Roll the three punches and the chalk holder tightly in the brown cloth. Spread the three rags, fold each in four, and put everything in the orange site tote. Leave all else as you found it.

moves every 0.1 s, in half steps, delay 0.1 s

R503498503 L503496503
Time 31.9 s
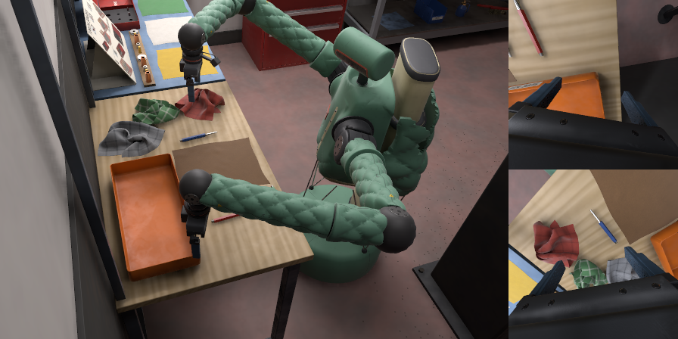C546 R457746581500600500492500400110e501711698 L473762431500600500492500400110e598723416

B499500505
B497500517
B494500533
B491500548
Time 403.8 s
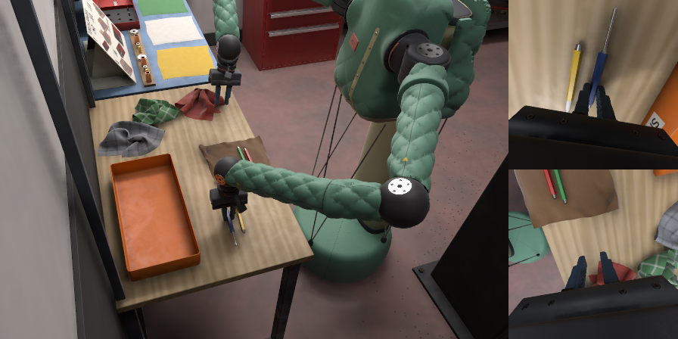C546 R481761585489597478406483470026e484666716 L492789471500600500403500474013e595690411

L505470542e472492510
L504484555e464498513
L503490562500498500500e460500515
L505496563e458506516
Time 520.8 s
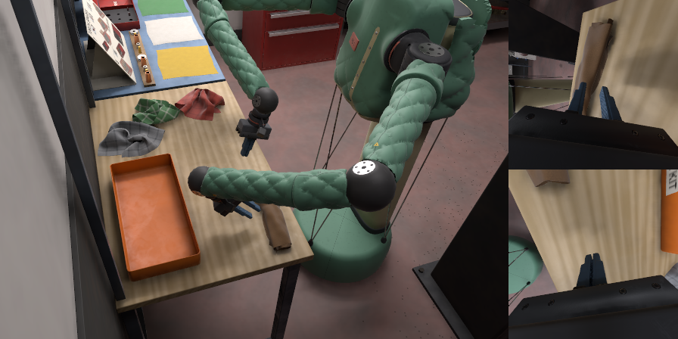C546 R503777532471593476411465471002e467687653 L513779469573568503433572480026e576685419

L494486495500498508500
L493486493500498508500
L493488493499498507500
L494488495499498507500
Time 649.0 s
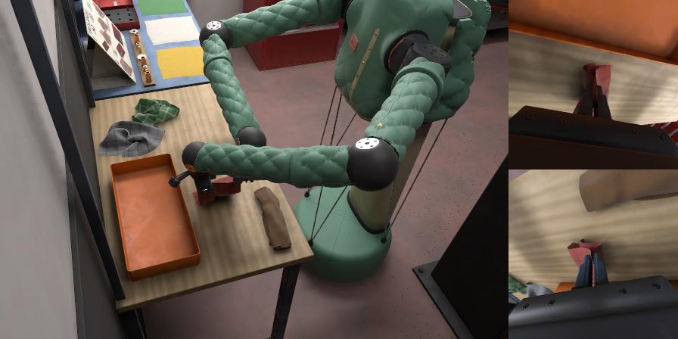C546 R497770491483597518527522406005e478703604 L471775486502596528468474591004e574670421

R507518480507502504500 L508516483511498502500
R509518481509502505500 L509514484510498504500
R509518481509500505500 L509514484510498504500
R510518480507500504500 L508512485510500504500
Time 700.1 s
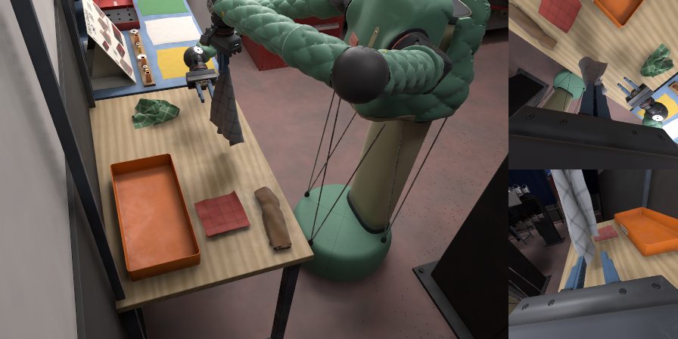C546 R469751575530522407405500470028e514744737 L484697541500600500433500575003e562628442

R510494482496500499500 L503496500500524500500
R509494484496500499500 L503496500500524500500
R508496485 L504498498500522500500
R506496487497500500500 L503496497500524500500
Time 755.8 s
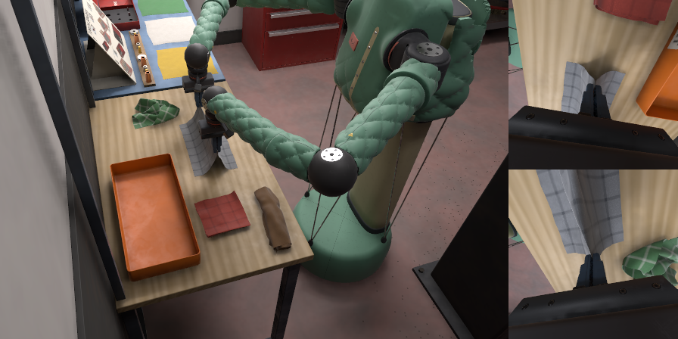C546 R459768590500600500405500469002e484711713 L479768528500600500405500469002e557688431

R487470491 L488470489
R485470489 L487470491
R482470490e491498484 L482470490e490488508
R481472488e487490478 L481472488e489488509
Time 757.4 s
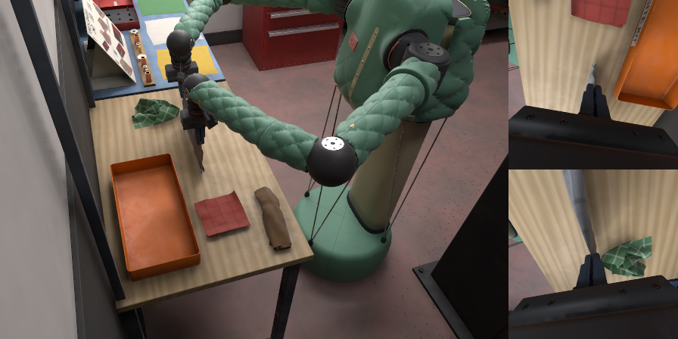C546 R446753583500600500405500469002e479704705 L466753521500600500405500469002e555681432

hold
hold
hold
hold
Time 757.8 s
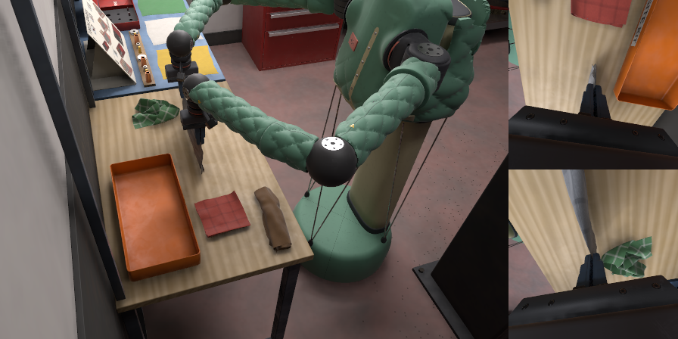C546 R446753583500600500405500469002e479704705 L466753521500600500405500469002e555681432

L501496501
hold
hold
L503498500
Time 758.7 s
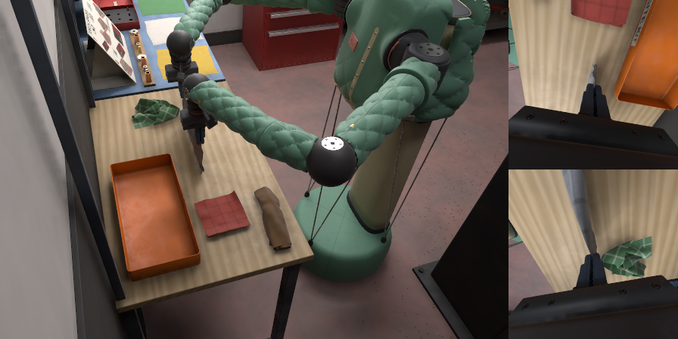C546 R446753583500600500405500469002e479704705 L466753521500600500405500469002e555681432

R514508505497502503500 L516508503499500504500
R522510506497500506500 L522512506499502504500
R525514509497500506500 L526514507497502506500
R525516509497500506500 L527516506497500506500
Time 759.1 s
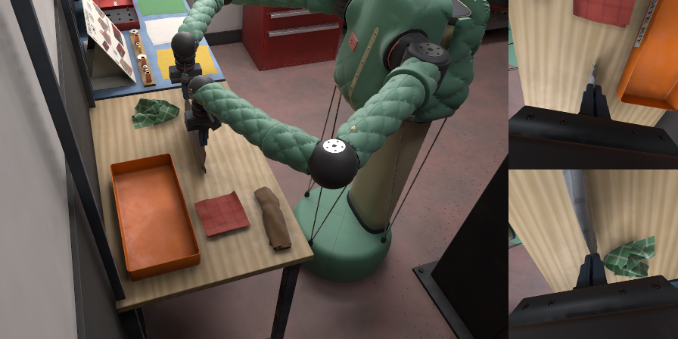C546 R449756584497600499405497470002e480705707 L469756522498600499405497470002e557682431

R527516508497500506500 L527518506499500507500
R527516508499500507500 L526518507499500507500e503508497
R529516507499500507500 L527518508499500507500
R526516507496500507500 L527516508497500506500
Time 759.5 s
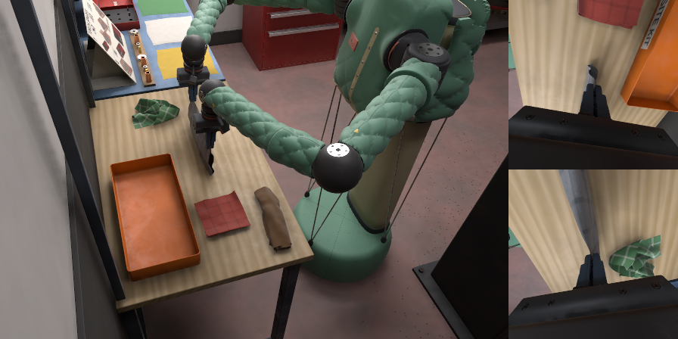C546 R454760586493600498405492470002e482707711 L474760523493600498405492470002e559683429

R527518508496500507500 L529516507496500507500
R527518508496500507500 L527516508498500509500
R527518508499500507500 L527518508498500509500
R526518507499500507500 L526520507499500507500
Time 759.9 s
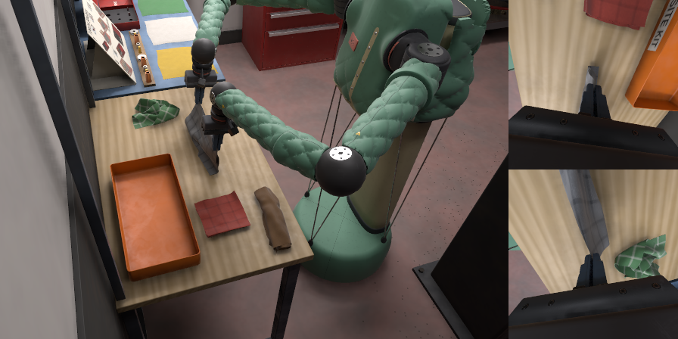C546 R459764588488599495406487470002e484709715 L480764525487599496405487470002e561685428

R524518506498500509500 L526518507498500509500
R526518507498500509500 L526518507498500509500
R526518507498500509500e506508508 L526518507498500509500
R526518507498500509500 L523520507496500507500
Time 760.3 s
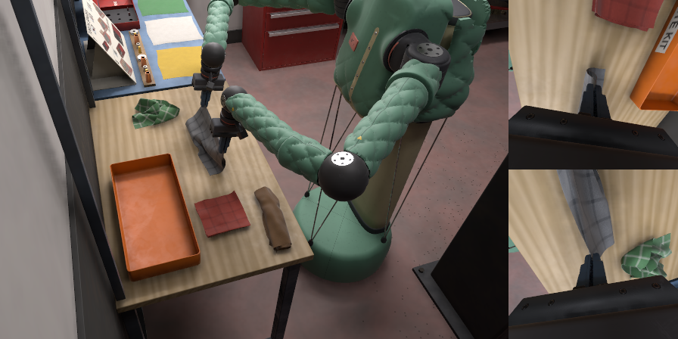C546 R464768589482598494406481470002e487712718 L485769527481598494406481470002e563687427

R526520507498500509500 L526520507496500507500
R526520507498500509500 L526520507498500509500
R524518506498500509500 L526518507498500509500
R524518506496500507500 L526518507498500509500
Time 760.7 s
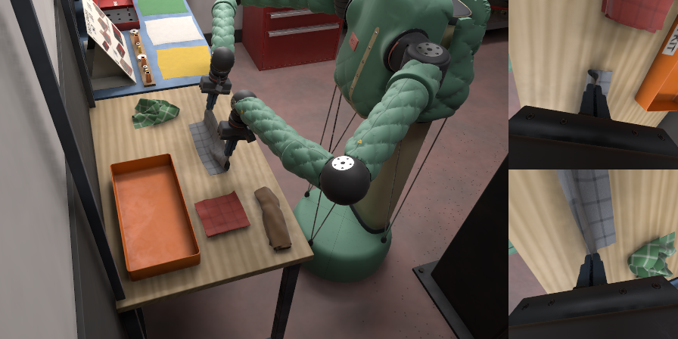C546 R469773591476597492408475471002e489713720 L489773528476597492408475471002e564690426

R526520507496500507500 L526520507498500509500
R526520507496500510500 L526520507498500509500e500512500
R525518509496500510500 L523518507498500509500
R526520507498500509500 L525518509498500509500
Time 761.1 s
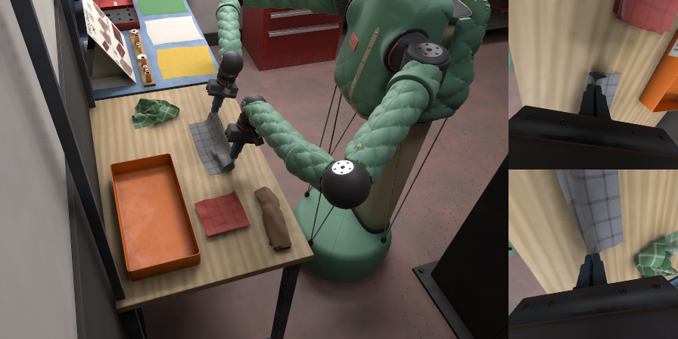C546 R474778592470595490410468471002e491716723 L494778530470595491409469471002e565693426

R525518509498500509500 L526520507498500509500
R526518507498500509500 L526518507498500509500
R526518507498500509500 L526518507498500509500
R527516506498500509500 L526518507498500509500
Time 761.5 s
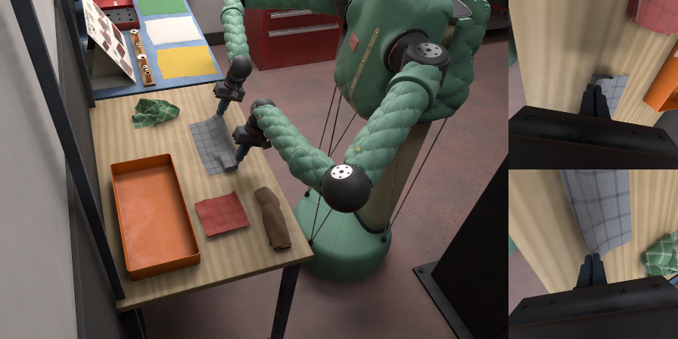C546 R479782594464593488412462472002e493720726 L499782531464593489412463472002e566697426

R526514507496500510500 L527516508496500510500
R526516507496500510500 L526516507495500512500
R527514508498500511500 L527514508495500512500
R527514508496500513500e509512502 L529514507496500513500
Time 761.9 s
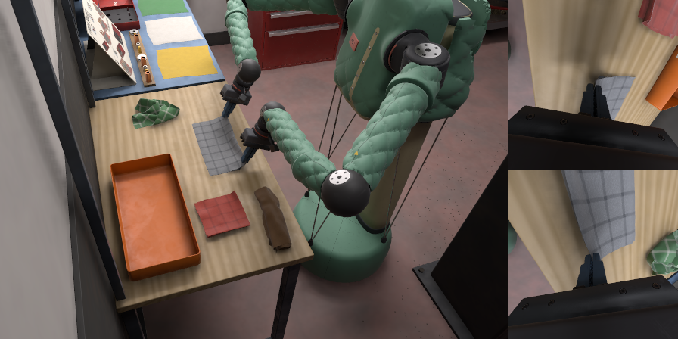C546 R484786595458590486414456473002e496723727 L504786533458590486415455473002e566701426

R526512507496500513500 L526512507498500511500
R524510506496500510500 L524510506496500510500
R519506506499500507500 L519506506496500507500
R514504505499500504500 L513504504497500506500
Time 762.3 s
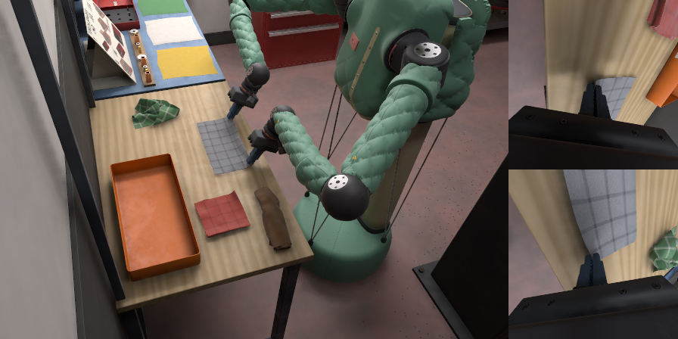C546 R489788597451586484418448474002e498726729 L509789534451586484418449474002e567706426

L507500501
R504498498499500501500
L503498500
hold
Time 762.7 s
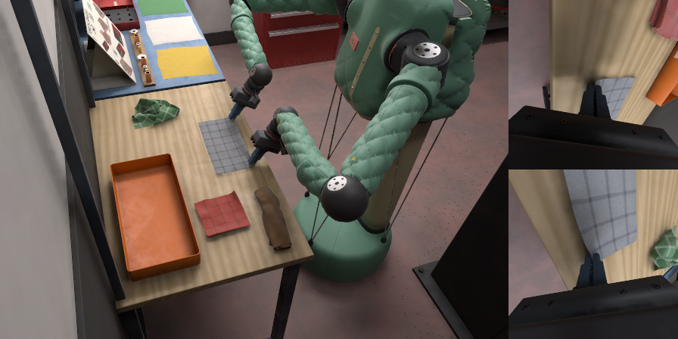C546 R490789597450585483419447475002e499727730 L510789535449585484419447475002e567708427

hold
hold
R503498500500500500510 L503496500500500500510
hold
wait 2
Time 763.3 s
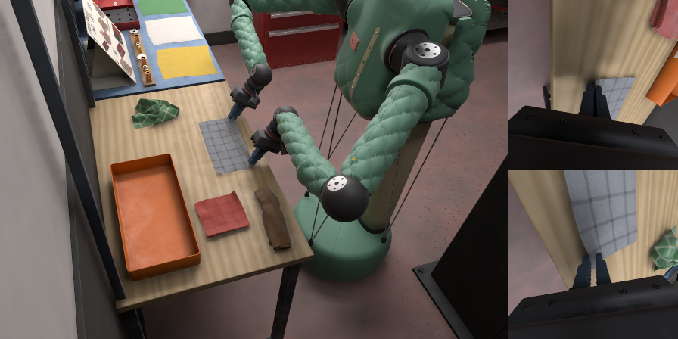C546 R490789597450585483419447475012e499727730 L510789535450585484419447475002e567708427

hold
hold
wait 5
R503496500
R504496501 L506496503
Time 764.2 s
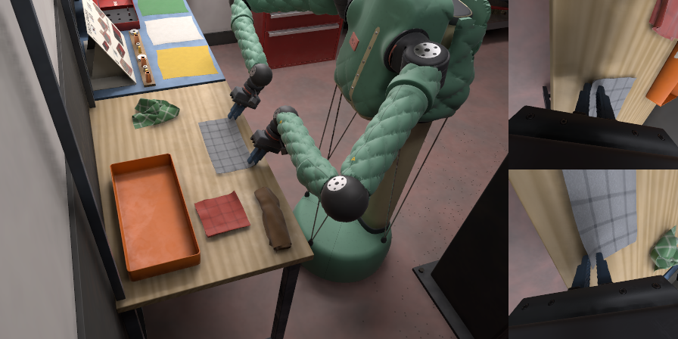C546 R490789597450585483419447475012e499727730 L510789535450585484419447475012e567708427

R509494502 L510496504
R513494504 L513494504
R516492503501500501500 L514492502e499494499
R516492503 L516492503e497494500
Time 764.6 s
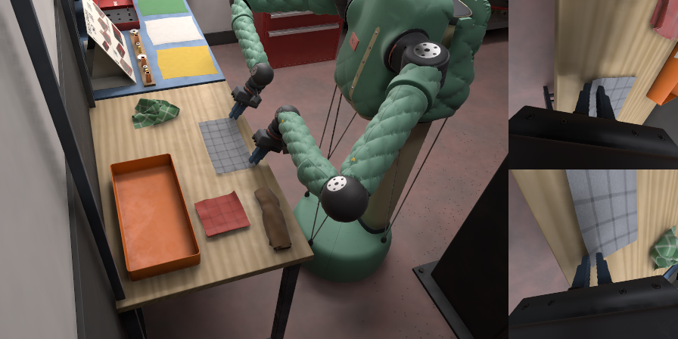C546 R492788598450585483419447475012e499727730 L512788535450585484419447475012e567708427

R516492503 L516492503
R516494503 L516492503
R516494503 L514492505
R511494502 L510494504
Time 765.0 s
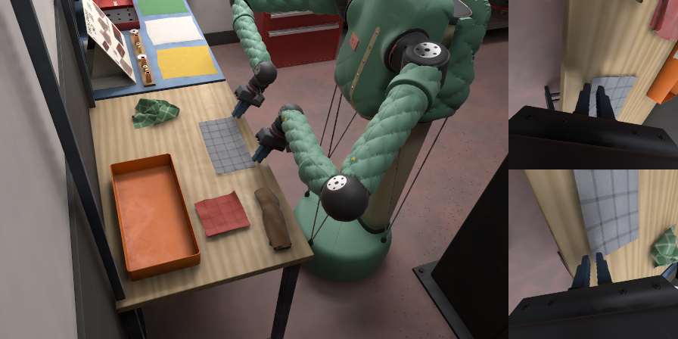C546 R494787599449585484419447474012e500727730 L515787536450585484419447475012e567707427

R509496502 L507496501
hold
hold
hold
R503492500500504497540 L506494503503498500532
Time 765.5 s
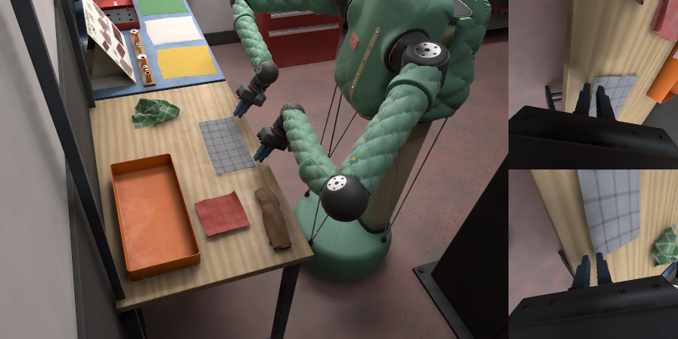C546 R496787599449585484419447474012e500727731 L516787536450585484419447475012e567707427

R504486501498506496540 L509488505504494498500
R506474500498512490540 L515476508508488497500
R507466501495520485520 L519468512512482495500
R501462496493526481500 L515468513517476493500
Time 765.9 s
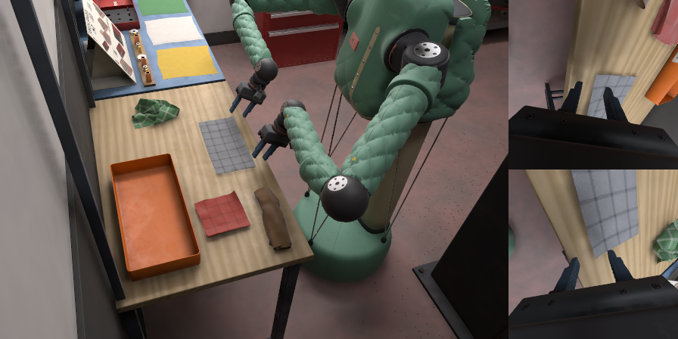C546 R496784599453587486415451481052e500727730 L518784538452586485420450467044e567708427

R493468493493528481500 L508476515517472493500
R482476487495528482500 L499482516517470493500e488506511
R474484484495530482500e480494474 L495488517517468493500
R469486483496532480500e480498471 L491490516515468495500
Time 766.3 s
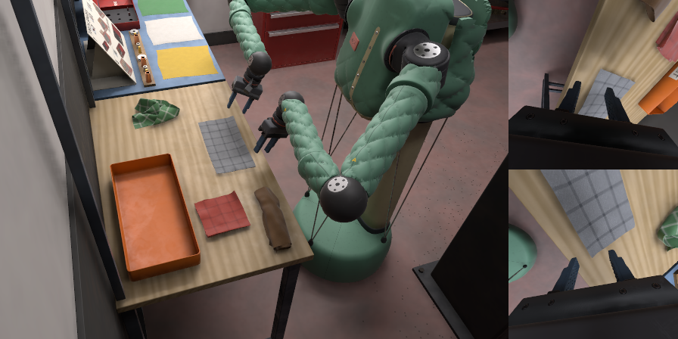C546 R494778598463592490407463501055e497726728 L518779541459590486427459446044e566709427

R471486482498530482500 L492492517514470494500
R472488480496530483500 L492490517515470495500
R471488482496530483500 L491492516515470495500
R469488480495532482500 L491492516515468495500
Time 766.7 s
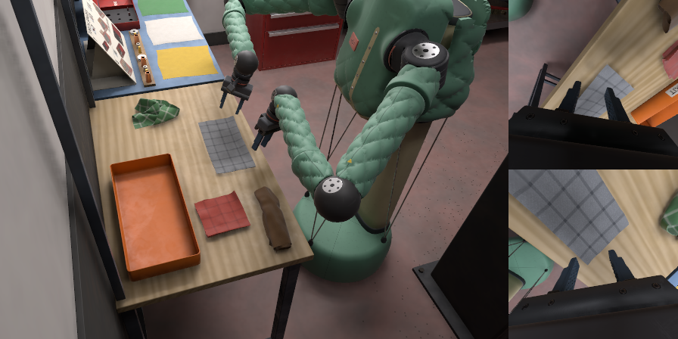C546 R487776594474596494406476523055e494726723 L516778544466593488439468427044e564712430

R471488479496532483500 L490492518514468496500
R473490476498532485500 L488494519512470495500
R477494471498530485500 L487498521512470495500
R482498463499532486500 L486500522511468494500
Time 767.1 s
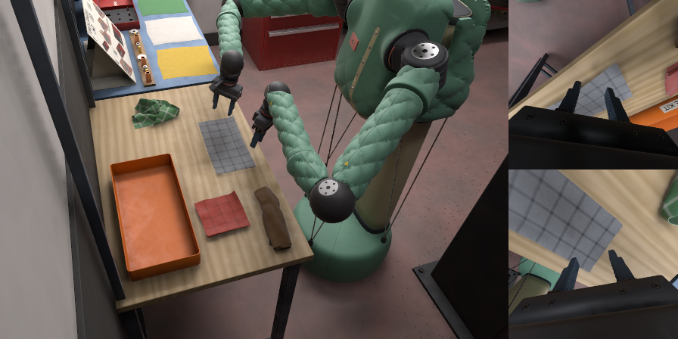C546 R480774589485599497411488545055e491727717 L513777548472596490457478412044e562717433

R488504457502534489500 L486502525510468492500e477522525
R490506451504534490500 L482504526510466492500e475520528
R492506452504534490500 L480504525508466494500
R492506452504534490500 L483506525508468494500
